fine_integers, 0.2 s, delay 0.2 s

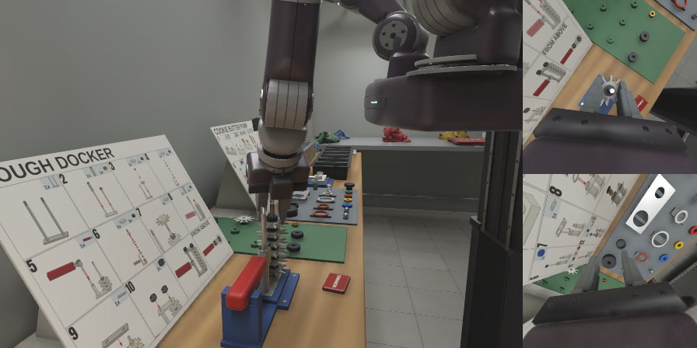R 366 -350 168, 1 -1 -100, -80 -60 0, 41. L 329 115 137, 17 -51 -85, -95 -31 0, 28. Base. Camera 246 719 326, 16 -97 -19, -99 -16 -2
36604,-34997,16751,28036,-14084,143,4087,32891,11516,13707,22180,-16106,6435,2840,0,0,0

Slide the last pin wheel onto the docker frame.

36601,-35016,16746,28043,-14088,143,4087,32018,14105,15988,22180,-16109,6461,2840,3,-11,4
